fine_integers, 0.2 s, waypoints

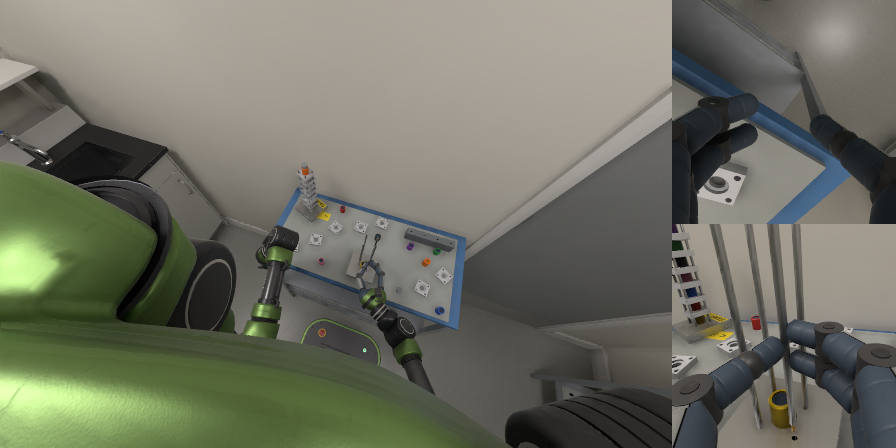R 386 3 129, 92 38 0, 38 -92 0, 1, tips 0 -8 145, 12 10 146, -12 10 146. L 283 339 59, 0 0 -100, -50 87 0, 35, tips 0 27 145, 12 -25 147, -12 -25 147. Base. Camera 93 23 910, 46 17 -87, 34 -94 0
38619,304,12880,-20126,-3993,-20033,132,0,-837,14493,1151,1009,14599,-1152,1000,14619,28294,33934,5854,8075,-30360,34,3488,0,2654,14520,1152,-2543,14652,-1152,-2544,14653,0,0,0

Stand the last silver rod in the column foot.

38478,244,12798,-20122,-3992,-20035,0,0,-193,14246,1151,350,14328,-1151,338,14347,28299,33941,5849,8073,-30351,32,3545,0,2661,14482,1151,-2542,14719,-1151,-2542,14719,0,-1,-2
